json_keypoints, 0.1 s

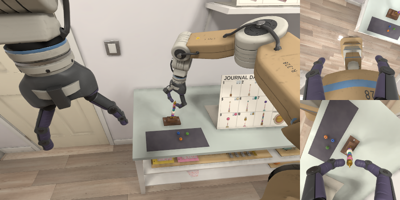R 479 -340 148, 0 0 -100, 98 21 0, 21, tips 0 -19 130, 0 19 131. L 284 23 384, 0 0 -100, 0 -100 0, 126, tips 0 75 146, 0 -74 147. Base. Camera 95 -35 608, 68 -29 -67, -40 -92 0
{"right": {"points": [478.3, -339.7, 267.6, 458.4, -343.9, 147.6, 498.9, -335.3, 147.7], "thumb": [0.0, -19.4, 129.9], "index": [0.0, 18.6, 130.7]}, "left": {"points": [283.8, 22.8, 503.6, 283.5, -50.0, 383.4, 283.5, 96.1, 383.7], "thumb": [0.0, 74.6, 146.0], "index": [0.0, -74.0, 146.6]}, "base": [0.0, 0.0, 0.000]}

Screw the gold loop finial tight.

{"right": {"points": [477.5, -339.2, 267.9, 462.4, -353.2, 147.8, 494.5, -326.8, 147.9], "index": [0.0, 18.3, 130.6]}, "left": {"points": [283.7, 22.6, 503.6, 283.5, -50.2, 383.5, 283.5, 95.9, 383.7]}}
